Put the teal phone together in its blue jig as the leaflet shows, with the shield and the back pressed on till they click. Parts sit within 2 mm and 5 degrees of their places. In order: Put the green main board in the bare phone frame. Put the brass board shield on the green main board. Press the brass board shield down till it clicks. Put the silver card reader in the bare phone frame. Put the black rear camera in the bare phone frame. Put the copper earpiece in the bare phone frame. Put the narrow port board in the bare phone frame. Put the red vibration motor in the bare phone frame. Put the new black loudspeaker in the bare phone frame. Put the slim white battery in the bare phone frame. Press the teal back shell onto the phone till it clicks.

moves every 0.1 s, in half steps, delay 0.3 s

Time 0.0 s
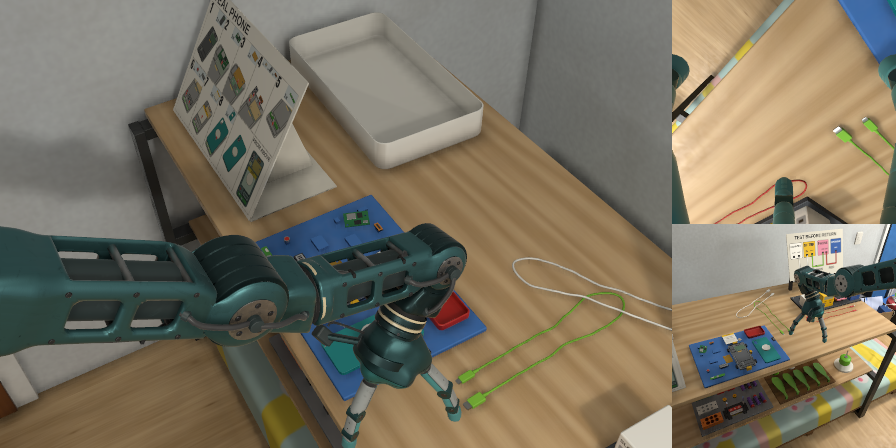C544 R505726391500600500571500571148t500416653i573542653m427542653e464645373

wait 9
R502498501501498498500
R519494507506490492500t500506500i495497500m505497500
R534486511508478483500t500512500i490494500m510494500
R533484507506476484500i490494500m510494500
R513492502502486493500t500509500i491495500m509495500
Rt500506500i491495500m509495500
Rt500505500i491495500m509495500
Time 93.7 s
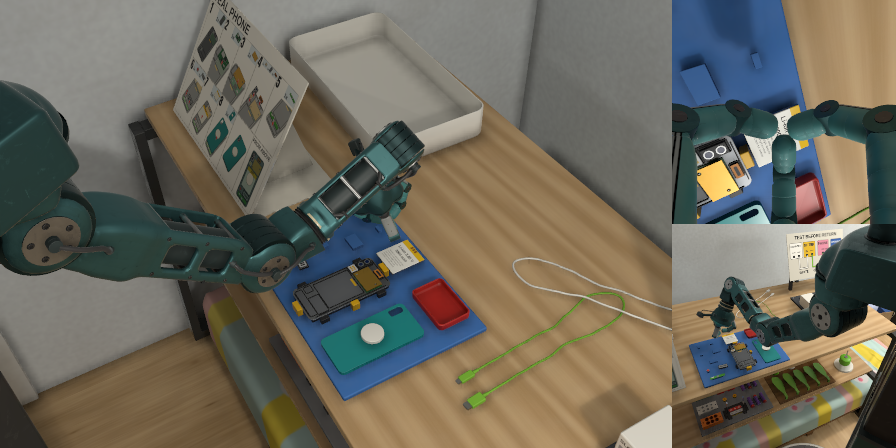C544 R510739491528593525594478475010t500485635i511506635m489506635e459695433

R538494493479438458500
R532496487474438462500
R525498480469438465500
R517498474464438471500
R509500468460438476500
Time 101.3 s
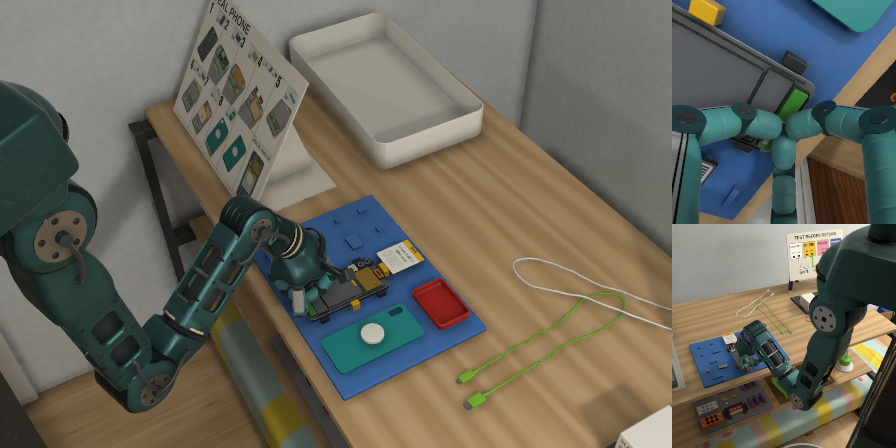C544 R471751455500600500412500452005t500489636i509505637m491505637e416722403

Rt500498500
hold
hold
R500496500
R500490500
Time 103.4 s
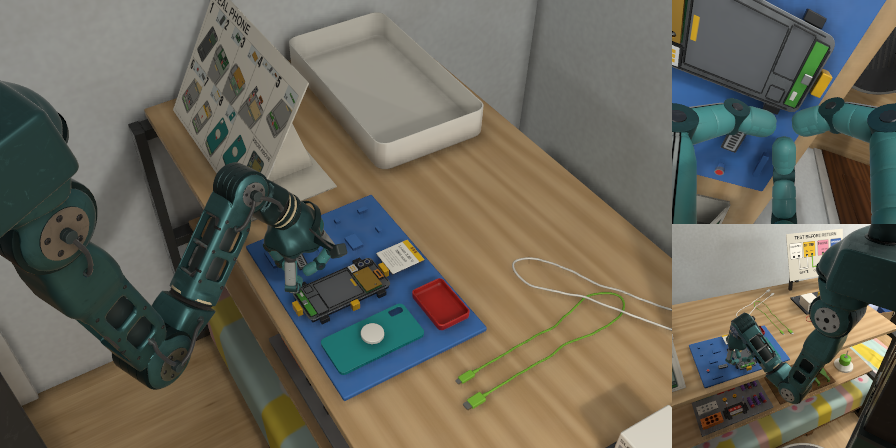C544 R469743466500600500406500465015t500484636i514508637m486508637e420720411

R478512588500534500500
R481510570500528500500
R487508548502518499500
R494504523502510499500
hold
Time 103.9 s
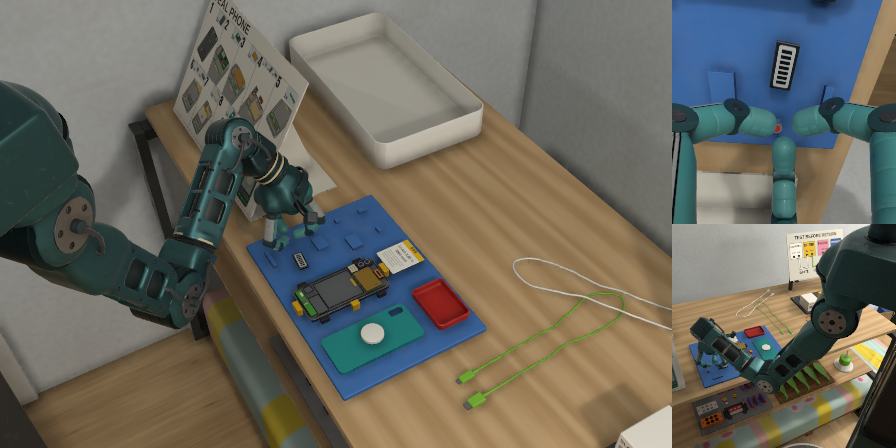C544 R463745490500600500400500497015t500484636i514508637m486508637e423713431

R500498500500500500500
hold
R500502500
R500516500
R499528498
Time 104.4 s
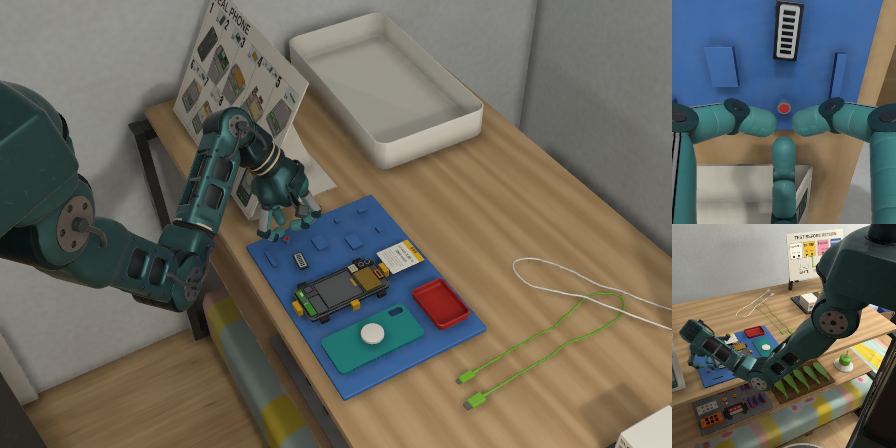C544 R462746495500600500400500503015t500484636i514508637m486508637e424711437

R499528498
R500522500
R500516500
R500510500
R500506500
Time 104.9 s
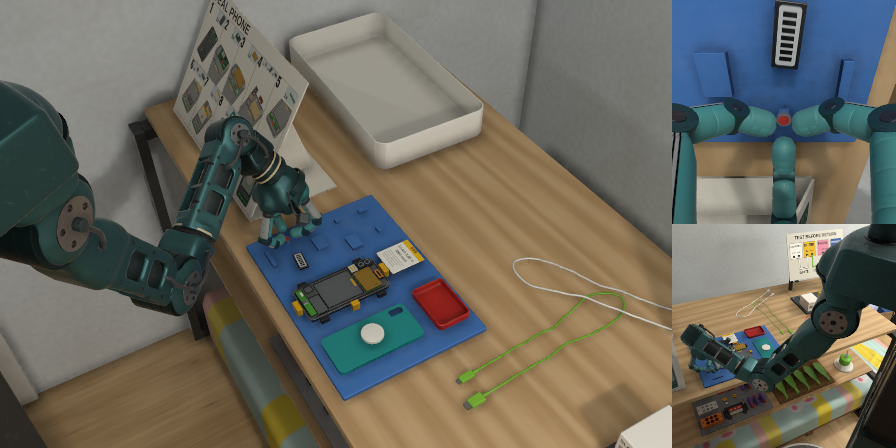C544 R462751494500600500400500503015t500484636i514508637m486508637e423711435

hold
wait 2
Rt500505500i496497500m505497500
hold
Ri495497500
Rt500504501i495497500m505497500
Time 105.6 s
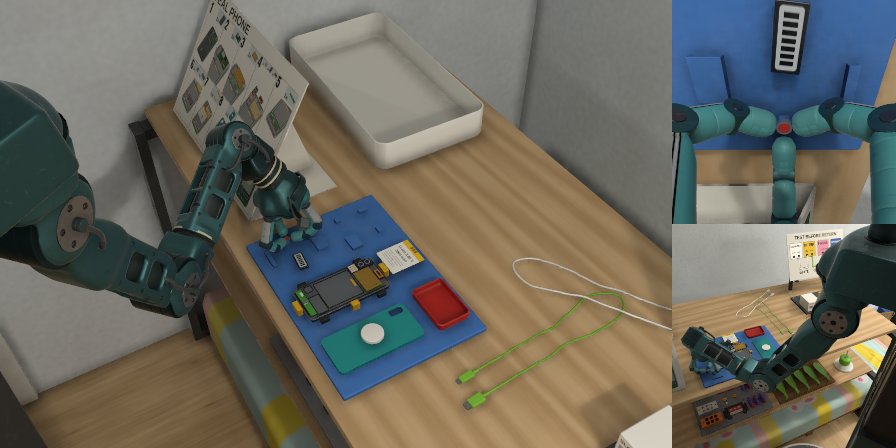C544 R462753495500600500400500503015t500484636i514508637m486508637e423712435

Rt500501499i498499498m502499498
Rt500502497i496498496m504498496
R500502500t500502497
R500496500
R500488500m503498498
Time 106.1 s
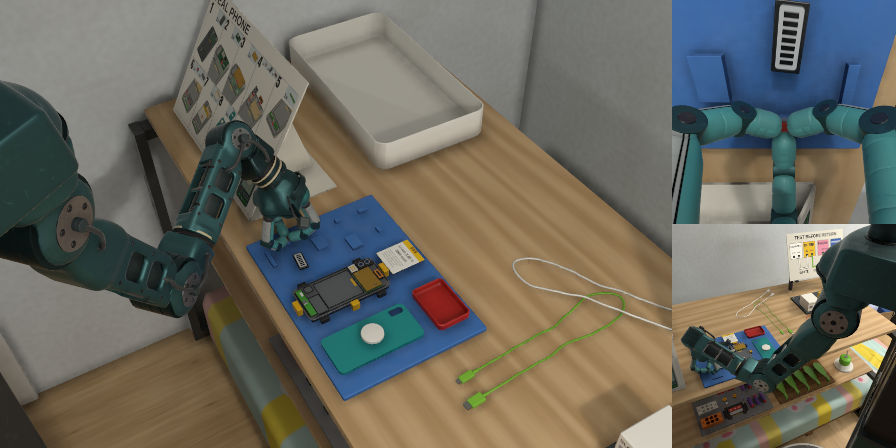C544 R462752495500600500400500503006t500489638i510506638m490506638e423712435

R500484500
R502480491
R506474479
R517478451
R528488417
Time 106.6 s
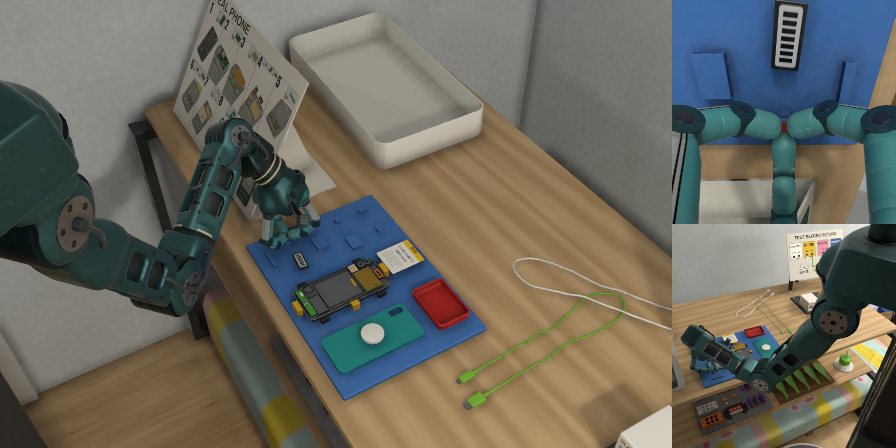C544 R462751494500600500400500503007t500488636i510506637m490506637e423712435

R534494394
R537496389
R531504408
R520518440
R510522470
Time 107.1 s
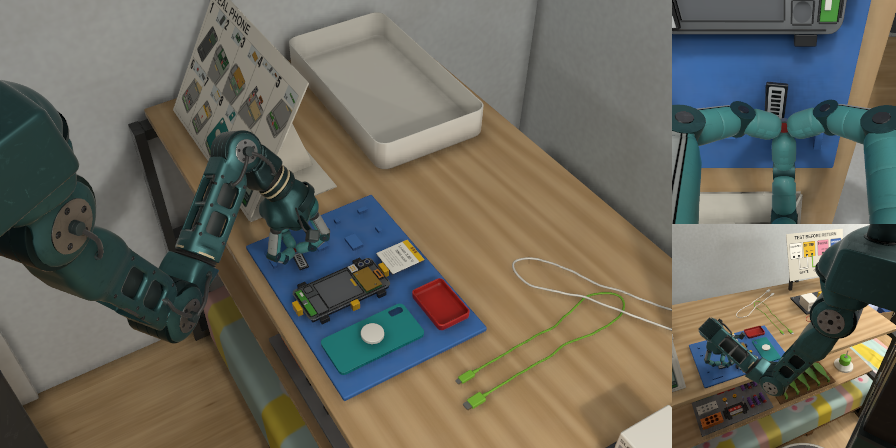C544 R467746478500600500400500503007t500488636i510506637m490506637e423716424

R503514489
R501506498
hold
hold
hold
